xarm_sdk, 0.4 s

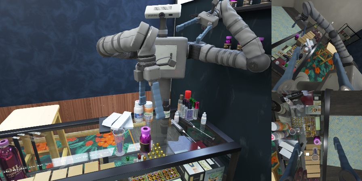R 664 -75 1082, 1 9 -100, 87 49 5, 124. L 313 107 1331, 43 -77 -48, -68 -62 39, 124. Camera 1200 -75 1355, -93 -9 -35, -9 100 -2
right.set_servo_cartesian([663.8, -74.7, 1081.8, 176.9, -4.3, 119.3])
right.set_gripper_position(850)
left.set_servo_cartesian([312.8, 107.5, 1331.3, 140.7, -52.0, -14.9])
left.set_gripper_position(850)

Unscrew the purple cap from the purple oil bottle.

right.set_servo_cartesian([677.1, -91.2, 1054.8, 180.0, -0.3, 110.1])
left.set_servo_cartesian([312.8, 107.5, 1331.3, 140.6, -52.0, -14.8])
